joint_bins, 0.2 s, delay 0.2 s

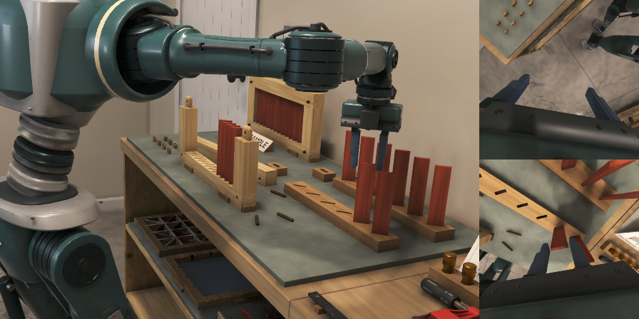R joints 105 81 -108 96 -88 87 -7, 411 -475 164, 0 0 -100, 37 -93 0, 39. L joints 126 84 -107 123 -76 104 -34, 330 363 272, 0 0 -100, -96 -27 0, 110. Torso joints 462. Base. Camera -611 -1037 484, 72 64 -27, 67 -74 4

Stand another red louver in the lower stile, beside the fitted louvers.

128 128 128 128 128 128 128 0 128 128 128 128 128 128 128 255 128 128 128 128
